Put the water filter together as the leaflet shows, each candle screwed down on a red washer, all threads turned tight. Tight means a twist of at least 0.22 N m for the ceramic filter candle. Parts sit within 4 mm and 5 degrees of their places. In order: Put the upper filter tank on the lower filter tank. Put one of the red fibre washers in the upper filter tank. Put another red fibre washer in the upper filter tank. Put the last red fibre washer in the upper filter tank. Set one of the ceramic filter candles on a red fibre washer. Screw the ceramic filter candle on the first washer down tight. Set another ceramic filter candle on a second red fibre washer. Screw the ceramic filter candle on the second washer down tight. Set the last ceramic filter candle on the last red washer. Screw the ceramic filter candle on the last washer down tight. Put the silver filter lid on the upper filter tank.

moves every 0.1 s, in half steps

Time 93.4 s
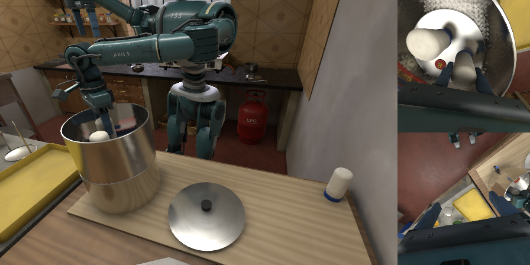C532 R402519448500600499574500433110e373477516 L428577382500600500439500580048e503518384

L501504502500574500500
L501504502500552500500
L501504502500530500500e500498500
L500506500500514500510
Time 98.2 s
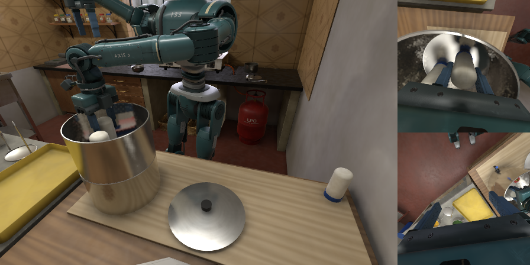C532 R402519448500600499574500433110e373477516 L428578382500600500553500585048e503519384

L500500500500614500500
L500500500500618500500
L500500500499620498500
L500500500499622498500e500494500
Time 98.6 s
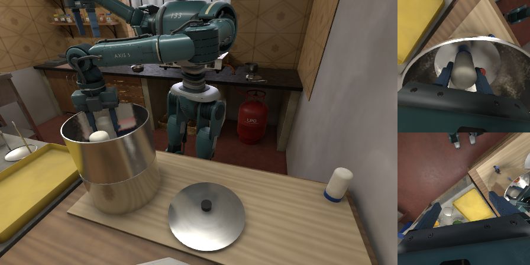C532 R402519448500600499574500433110e373477516 L428578382499600500599501514048e503519384

L500500500499620498500
L500500500499620498500
L500500500499620498500
L500500500499622498500e498498501
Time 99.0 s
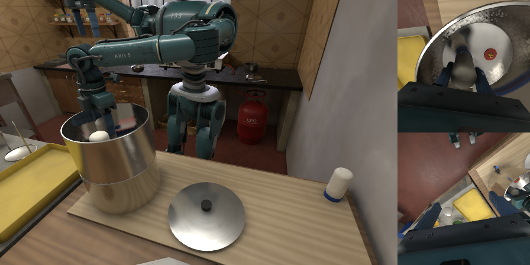C532 R402519448500600499574500433110e373477516 L428578382499600500573501432048e503519384

L500500500499622498500
L500500500497620499500
L500500500497620499500e500498500
L500500500497618499500
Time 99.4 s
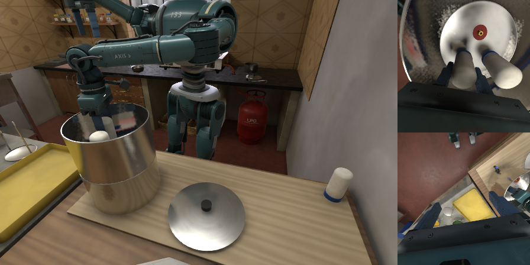C532 R402519448500600499574500433110e373477516 L428578382499600501492501400048e503519384

L500500500497620499500
L500500500497620499500e500494500
L500500500497620499500
L500500500497622499500
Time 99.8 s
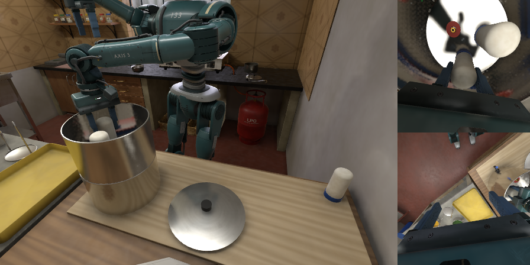C532 R402519448500600499574500433110e373477516 L428578382500600501417500444048e503518384

L500500500498620501500
L500500500498620501500e502494499
L500500500498618501500
L500500500498620501500
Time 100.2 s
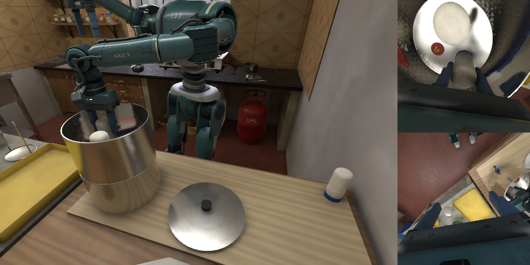C532 R402519448500600499574500433110e373477516 L428578382500600500404500529048e503518384

L500500500498618501500
L500500500500608500500
L500500500500596500500e500498500
L500500500500574500500
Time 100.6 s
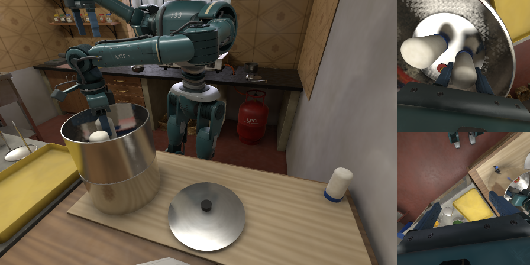C532 R402519448500600499574500433110e373477516 L428578382500600500455500589048e503519384

L500500500500550500500
L500500500500528500500
L500500500500514500510
L500500500500506500509
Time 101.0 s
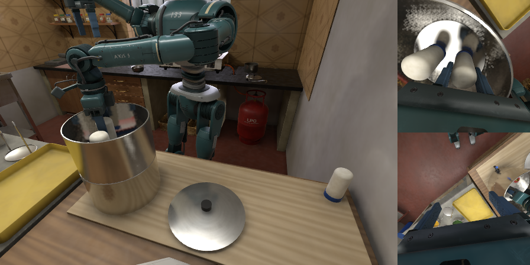C532 R402519448500600499574500433110e373477516 L428578382500600500479500598050e503519384

hold
hold
L500500500500492500500
L500500500500460500500
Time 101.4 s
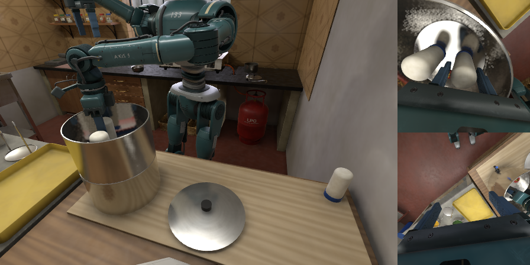C532 R402519448500600499574500433110e373477516 L428579382500600500478500597057e503519384

L500500500500426500500e500496500
L500498500500402500500
L500498500498388501500
Re500502500 L500502500498384501500e500498500
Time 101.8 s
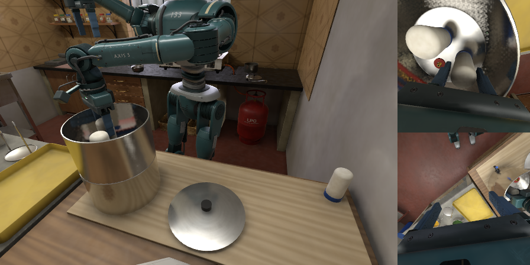C532 R402519448500600499574500433110e373477516 L428578382500600500421500562057e503519384

L500500500501384502500
L500498500501382502500
L500500500500382500500e500496500
L500502500500382500500
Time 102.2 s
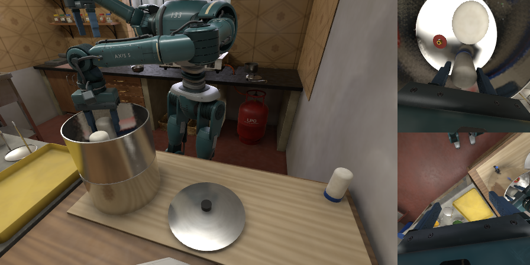C532 R402519448500600499574500433110e373477516 L428578382499600500402499479057e503518384

L500500500500384500500
L500500500501382502500e502496499
L500500500501382502500
L500498500500382500500
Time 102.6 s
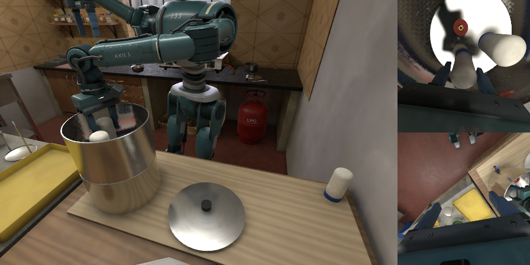C532 R402519448500600499574500433110e373478516 L428578382499600500453499412057e503518384

L500500500500382500500
L500500500500384500500e500496500
L500500500501384502500
L500500500501384502500
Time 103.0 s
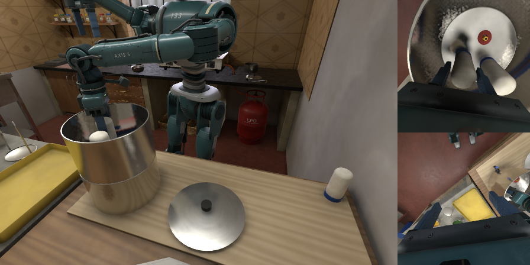C532 R402519448500600499574500433110e373477516 L428578382499600500537500407057e503518384

L500502500500382500500
L500500500500384500500e500494500
L500500500501384502500
L500498500501382502500
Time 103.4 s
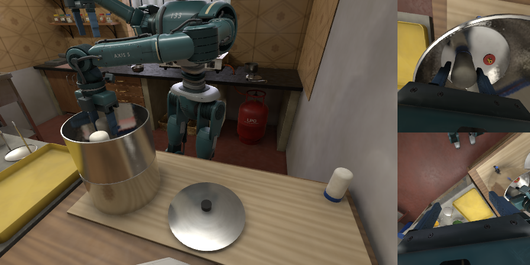C532 R402519448500600499574500433110e373477516 L428578382499600500595500469057e503518384

L500500500500382500500
L500500500500382500500e500496500
L500502500500384500500
L500500500500384500500
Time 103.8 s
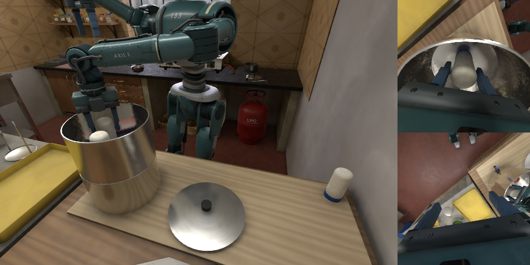C532 R402519448500600499574500433110e373477516 L428578382500600500585500553057e503518384

L500500500501386502500
L500500500499408503500e502498499
L500500500500438500500
L500500500500466500500
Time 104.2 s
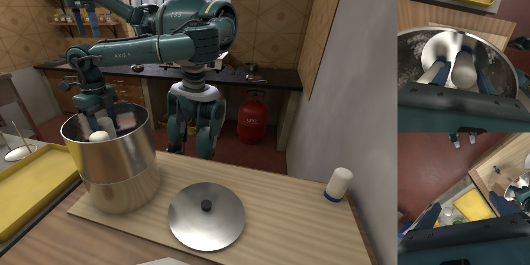C532 R402519448500600499574500433110e373477516 L428578382499600500532500595057e503518384

hold
hold
hold
L500500500500500500482
hold
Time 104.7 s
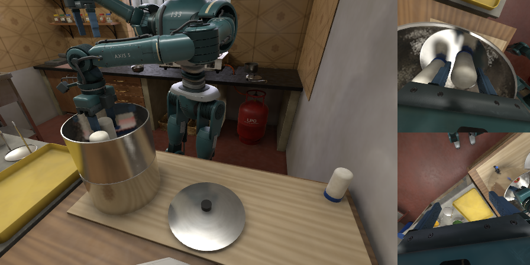C532 R402519448500600499574500433110e373477516 L428578382499600500527500596055e503519384

hold
hold
hold
hold
L500500500500522500500
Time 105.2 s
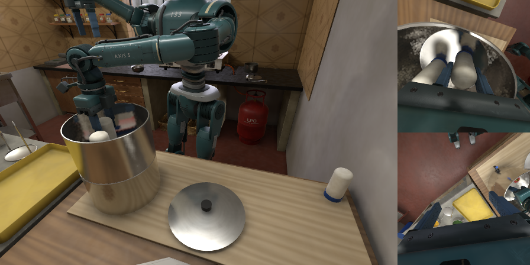C532 R402519448500600499574500433110e373477516 L428578382499600500527500596047e503519384

L500500500500560500500
L500500500499590498500e500494500
L500500500499608498500
L500500500499616498500
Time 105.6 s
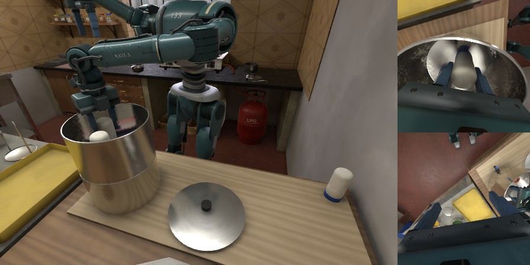C532 R402519448500600499574500433110e373477516 L428579382499600500577500564047e503518384

L500500500499618498500
L500500500499622498500e500494500
L500500500499622498500
L500500500499620498500
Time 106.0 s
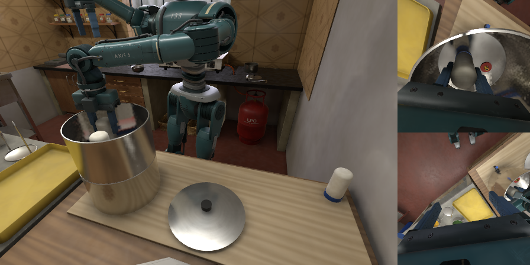C532 R402519448500600499574500433110e373478516 L428579382499600500598501480047e503518384

L500500500499620498500
L500500500499620498500e498498501
L500500500499620498500
L500500500499620498500
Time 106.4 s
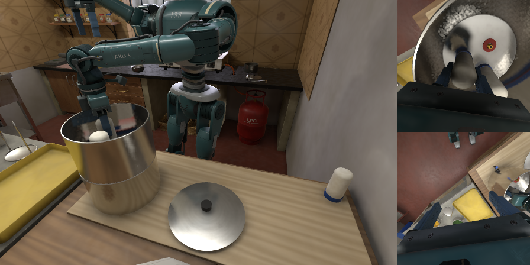C532 R402519448500600499574500433110e373477516 L428579382499600501546501411047e503519384

L500500500497620499500e496496500
L500500500497620499500
L500500500497618499500
L500500500497620499500
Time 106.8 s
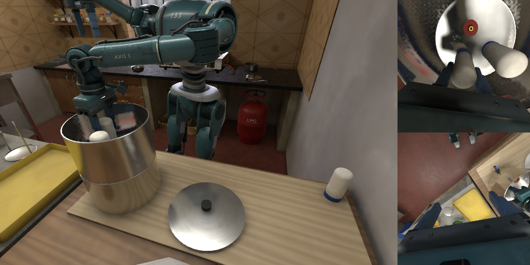C532 R402519448500600499574500433110e373477516 L428579382499600501460501408047e503519384

L500500500497620499500e500492500
L500500500497620499500
L500500500497620499500
L500500500498622501500
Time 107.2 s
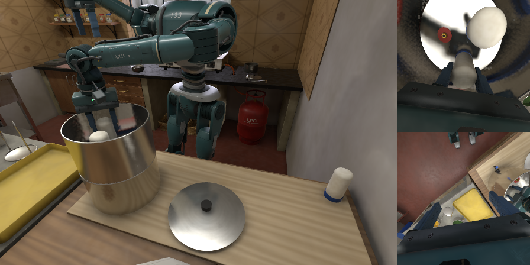C532 R402519448500600499574500433110e373477516 L428579382500600500404500474047e503519384

L500500500498622501500e502496499
L500500500498618501500
L500500500500618500500
L500500500500614500500
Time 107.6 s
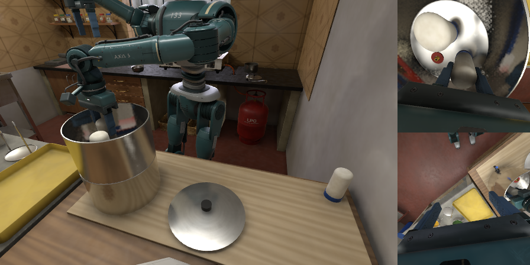C532 R402519448500600499574500433110e373477516 L428579382500600500419500559047e503519384

L500500500500604500500e500498500
L500500500500586500500
L500498500500562500500
L500498500500538500500
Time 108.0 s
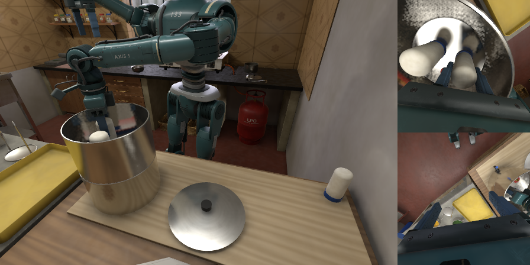C532 R402519448500600499574500433110e373477516 L428579382499600500470500596047e503519384

L500498500500520500500
L500498500500508500510
L500498500500502500509
L500500500
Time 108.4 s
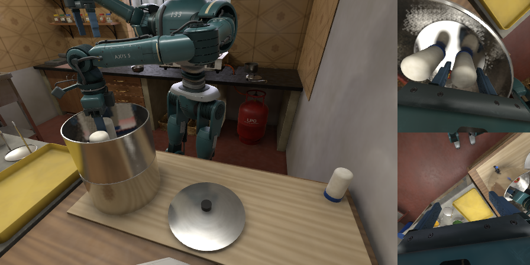C532 R402519448500600499574500433110e373477516 L428579382499600500479500598057e503519384

hold
L500500500500482500500
L500500500500448500500
L500500500500418500500e496496500
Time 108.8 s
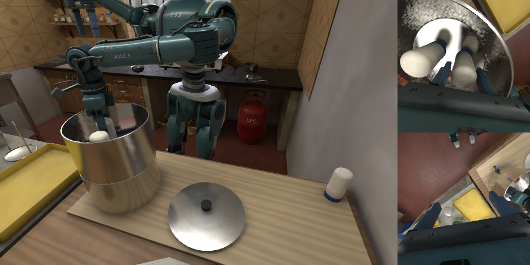C532 R402519448500600499574500433110e373477516 L428579382499600500463500593056e503519384

L500500500500400500500
L500500500500394500500
L500502500500392500500e500496500
L500500500500392500500
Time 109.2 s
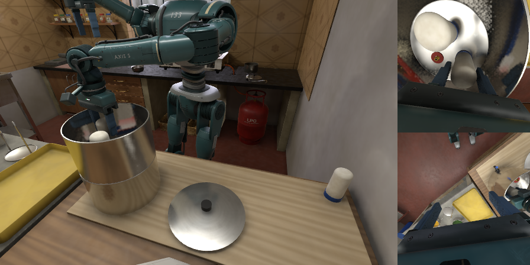C532 R402519448500600499574500433110e373477516 L428579382500600500408500540056e503519384

L500498500500392500500
L500500500500402500500
L500502500500424500500
L500500500500454500500
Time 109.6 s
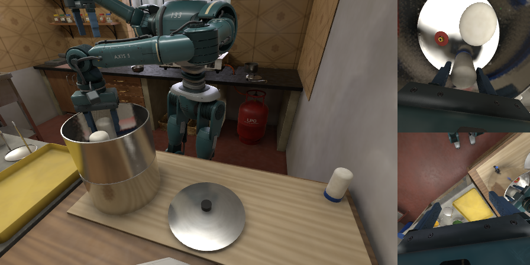C532 R402519448500600499574500433110e373477516 L428579382500600500404500472056e503519384

L500500500500480500500
hold
hold
hold
L500500500500500500482
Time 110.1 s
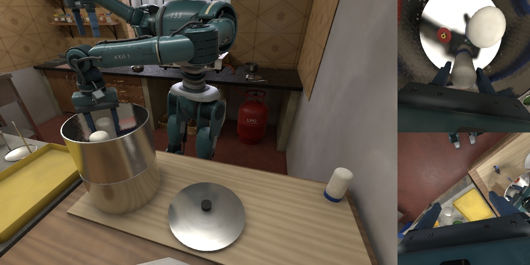C532 R402519448500600499574500433110e373477516 L428579382500600500407500464056e503519384

hold
hold
hold
hold
hold
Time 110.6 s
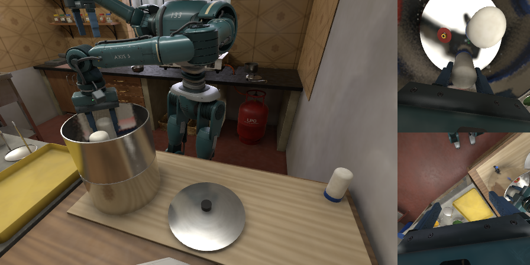C532 R402519448500600499574500433110e373477516 L428579382500600500407500464048e503519384

L500500500500520500500e500494500
L500500500500556500500
L500502500500588500500
L500502500500604500500
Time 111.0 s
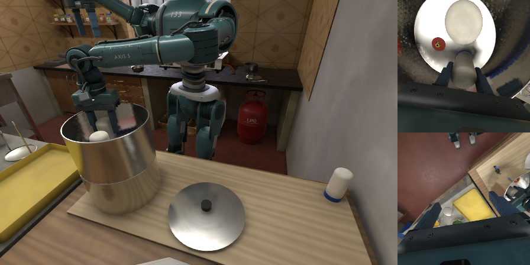C532 R402519448500600499574500433110e373477516 L428579382500600500400500510048e503519384

L500504500500612500500e502494499
L500504500500614500500
L500504500500608500500
L500504500500594500500
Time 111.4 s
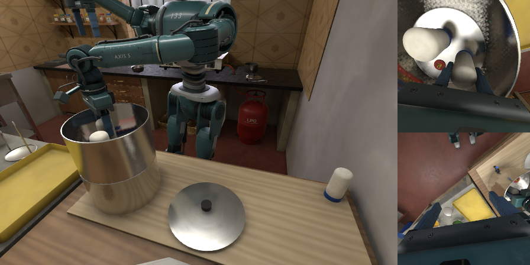C532 R402519448500600499574500433110e373478516 L428579382499600500439499579048e503519384

L500504500500570500500
L500504500500544500500
L500504500500524500500
L500504500500514500500
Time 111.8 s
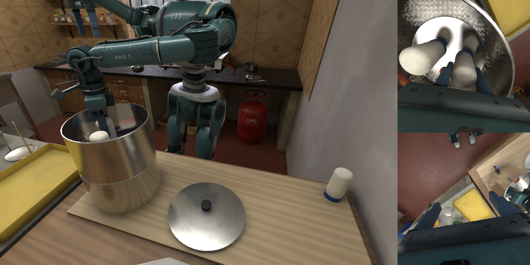C532 R402519448500600499574500433110e373477516 L428579382499600500464499593048e503519384

hold
hold
L500504500500502500510
hold
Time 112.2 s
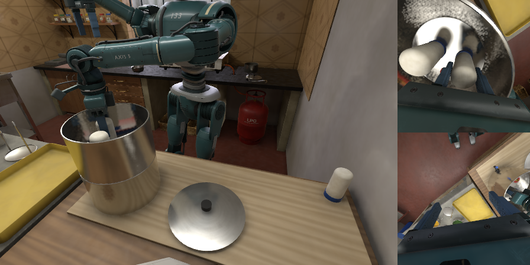C532 R402519448500600499574500433110e373477516 L428579382499600500465499594054e503519384

hold
hold
L500498500
L500486500
L500466500
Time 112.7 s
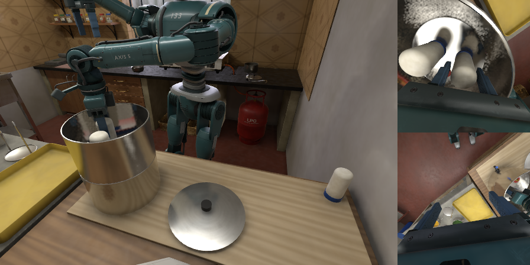C532 R402519448500600499574500433110e373477516 L428578382499600500466499594058e503519384

L502440499e502468499
L508422498500498500500e506454499
L530422496500494500500e529460495
L555436493500488500500
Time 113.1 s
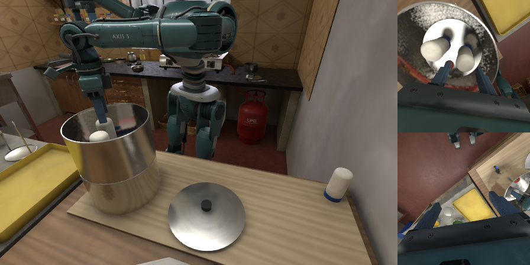C532 R401519448500600499574500433110e373477516 L431564381500600500464500593058e506512383

L585452487500478500500
L609470486502466499500
L622484484502450499500
L623498483499440498500e618500508
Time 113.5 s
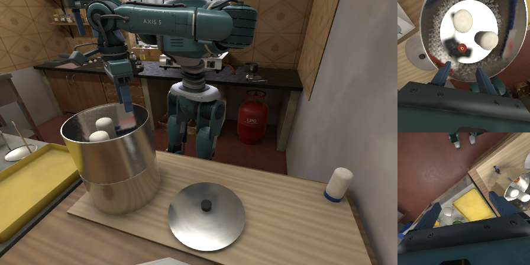C532 R402519448500600499574500433110e373477516 L452556378499600500442500582058e527510382

L625508482501430497500e621506518
L626514484502424499512e619514528
L628518483502420499500e617518538
L626522484501418497500e611514548
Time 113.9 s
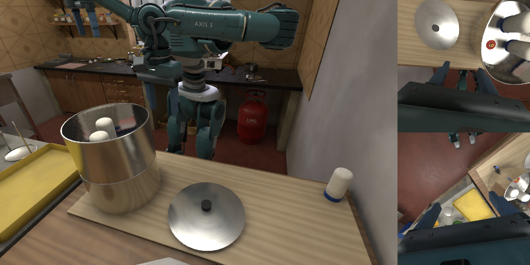C532 R402519448500600499574500433110e373477516 L479559375499600500408499539067e553512388

L623526483501418497500
L625528482502418499500
L626530484502420499500
L624532485499422498500
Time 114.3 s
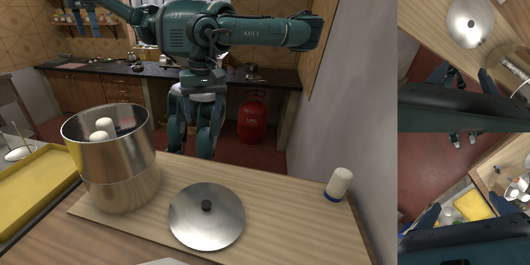C532 R402519448500600499574500433110e373477516 L506565371499600501402499479070e575516402

L624532485499420498500
L622532484502420499500
L622536484502420499500
L622538484499420498500e541510569
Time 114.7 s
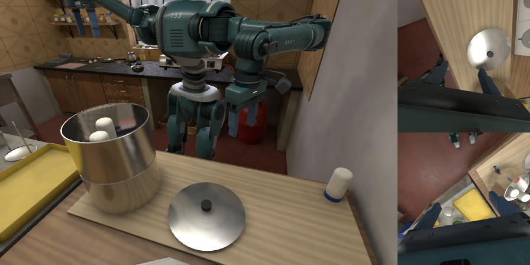C532 R402519448500600499574500433110e373477516 L532572368499600501432500427070e588518418

L623538486499420498500e533512562
L623536486500420500500
L620538485500422500500
L621540487499422498500
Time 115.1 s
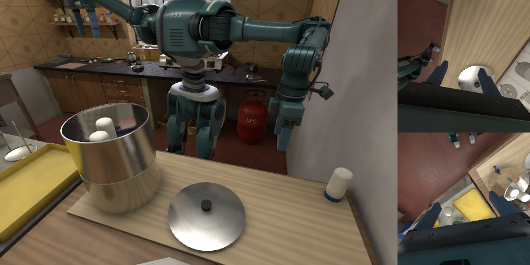C532 R402519448500600499574500433110e373477516 L559581365498600501486501401070e594519430

L618540486499428498500e511508530
L620542485499434498500
L615542485497446499500
L616542487497456499500
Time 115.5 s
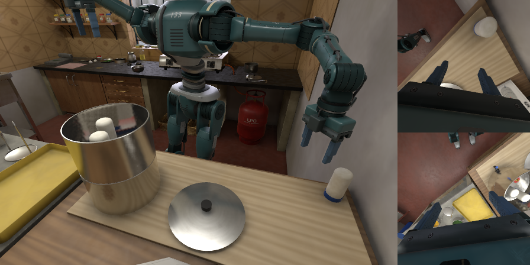C532 R402519448500600499574500433110e373477516 L584590361498600500535501406070e596521434

L610540488499470498500
L594536487499482498500
L568528489499492498500
L541518493
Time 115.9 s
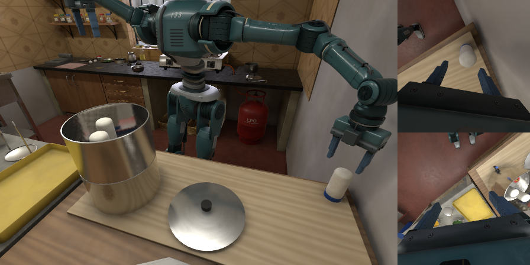C532 R402519448500600499574500433110e373477516 L604598359498600499551501414070e594522430

L516508496
L504502498500500500500
hold
hold
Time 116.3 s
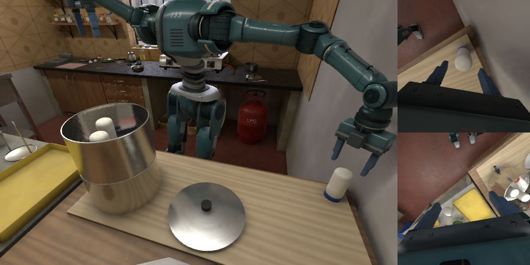C532 R402519448500600499574500433110e373477516 L607599358498600499551501414070e594522429

L500516500e498508501
L500534500e496514496
L499552498
L497564499499502498500
